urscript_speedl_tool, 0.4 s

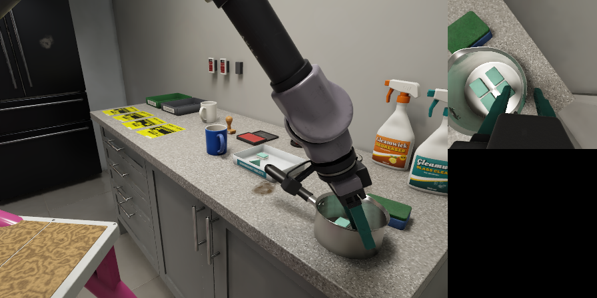R 245 333 416, 43 90 -1, -2 0 -100, 40. Camera 395, -1 37 93, 100 2 0

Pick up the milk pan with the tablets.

speedl(in_tool([0.000, 0.000, 0.056, 0.00, 0.00, 0.00]), a=5)
rq_move(128)
